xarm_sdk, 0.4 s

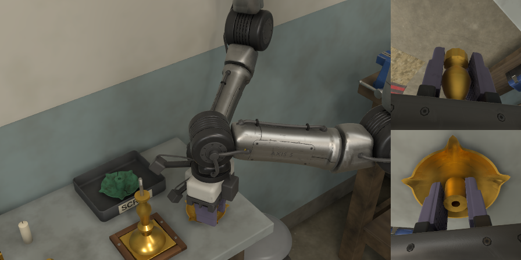R 246 -88 829, 2 0 -100, 29 -96 0, 25. L 381 112 1058, 0 0 -100, -88 -47 0, 29. Base. Camera 793 653 1769, -46 -65 -61, -81 59 -2
right.set_servo_cartesian([245.8, -87.6, 829.2, 179.8, -1.2, 16.7])
right.set_gripper_position(226)
left.set_servo_cartesian([381.3, 111.6, 1058.4, 179.9, -0.1, -62.2])
left.set_gripper_position(260)
base.move(0.0, 0.0, 0.0)

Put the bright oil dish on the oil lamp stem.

right.set_servo_cartesian([247.2, -87.4, 859.2, 179.9, -1.1, 16.6])
right.set_gripper_position(0)
left.set_servo_cartesian([381.5, 111.8, 1058.8, 180.0, -0.2, -62.1])
left.set_gripper_position(0)
base.move(-0.1, 0.0, 0.0)
